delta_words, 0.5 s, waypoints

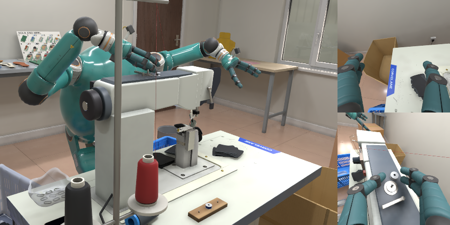R -45 167 1060, 86 47 20, 37 -29 -88, 31, tips 0 -26 146, 12 22 147, -12 22 146. L 371 255 1446, 71 55 -44, -65 27 -71, 126, tips 0 75 145, 12 -74 147, -12 -74 147. Base. Camera 586, 2 29 96, 100 -6 0

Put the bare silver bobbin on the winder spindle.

R right 14 down 12 away 2 tipaway 0 close 11t500508498i500495499m500495499 L right 0 tipaway 0 B501500500
